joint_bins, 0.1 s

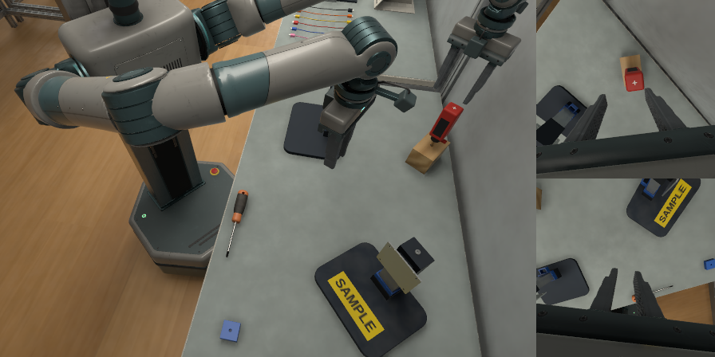R joints 116 -10 -94 57 -63 97 55, 607 162 296, 0 0 -100, 22 -98 0, 31. L joints 127 52 -121 62 -71 99 -81, 646 566 281, 1 1 -100, 100 7 1, 72. Torso joints 605. Base. Camera 847 -233 850, -43 37 -83, 64 77 1

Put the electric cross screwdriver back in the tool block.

128 128 128 128 128 128 128 61 128 128 128 128 128 128 128 143 128 128 128 128
